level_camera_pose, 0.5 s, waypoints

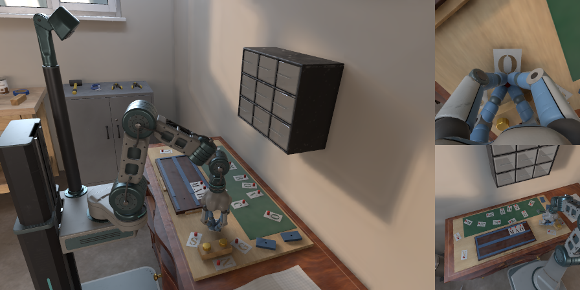R 24 724 832, 0 100 0, 58 0 -81, 6, tips 0 -12 158, 13 0 158, 0 13 158, -13 0 157. Base. Camera 775, 2 43 90, 100 -4 0
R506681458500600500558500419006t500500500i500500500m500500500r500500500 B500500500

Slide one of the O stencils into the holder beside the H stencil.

R504674475500600500599500485000t500510495i485500492m500486492r512500494
